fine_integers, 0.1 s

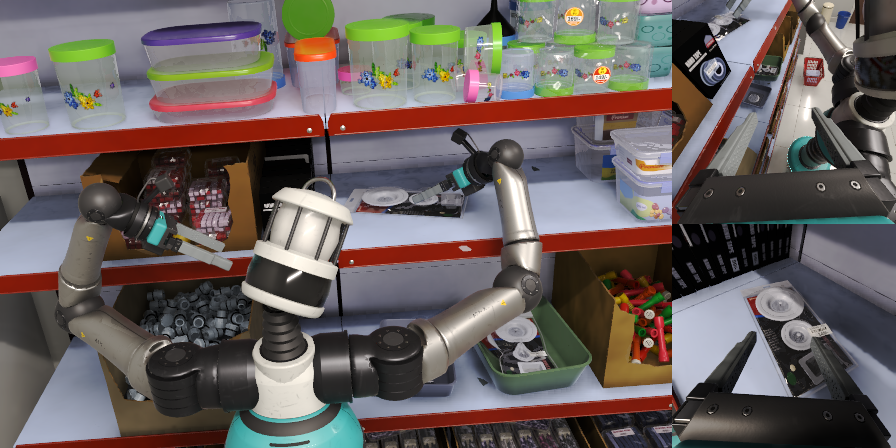R 499 -319 1170, 62 56 -55, 68 -73 1, 80. L 195 114 1210, 18 -78 -59, -96 -28 8, 80. Camera -871 -99 1768, 90 0 -43, -3 -100 -7
49864,-31919,116984,-23286,-9188,-12583,7992,19494,11374,121007,19243,-13877,8991,8000

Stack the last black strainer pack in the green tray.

51486,-31408,116513,-23780,-8886,-12384,7992,19494,11361,121009,19234,-13883,8979,8000
